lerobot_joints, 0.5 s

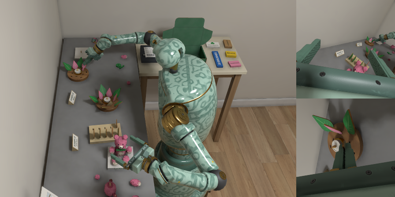R joints 72 68 -58 94 -125 62 55, 639 -402 69, 63 17 -76, -53 -63 -57, 2. L joints -45 42 89 129 163 -67 152, 329 424 291, 80 -59 -8, -59 -81 5, 110. Torso joints 220. Base. Camera 276 1243 1363, -3 -72 -69, -100 -3 7
{"right_j1.pos": 71.9, "right_j2.pos": 67.8, "right_j3.pos": -57.8, "right_j4.pos": 94.2, "right_j5.pos": -124.5, "right_j6.pos": 62.5, "right_j7.pos": 54.7, "right_grip.pos": 2, "left_j1.pos": -45.0, "left_j2.pos": 41.6, "left_j3.pos": 89.1, "left_j4.pos": 128.9, "left_j5.pos": 163.1, "left_j6.pos": -67.0, "left_j7.pos": 152.1, "left_grip.pos": 100, "t1.pos": 220.0, "forward.pos": 0.0, "left.pos": 0.0, "turn_left.pos": 0.0}

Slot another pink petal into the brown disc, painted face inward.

{"right_j1.pos": 71.7, "right_j2.pos": 67.0, "right_j3.pos": -57.9, "right_j4.pos": 90.9, "right_j5.pos": -123.3, "right_j6.pos": 61.9, "right_j7.pos": 51.7, "right_grip.pos": 0, "left_j1.pos": -45.0, "left_j2.pos": 41.7, "left_j3.pos": 89.1, "left_j4.pos": 128.9, "left_j5.pos": 163.0, "left_j6.pos": -66.9, "left_j7.pos": 152.2, "left_grip.pos": 100, "t1.pos": 220.0, "forward.pos": 0.1, "left.pos": 0.0, "turn_left.pos": 0.0}
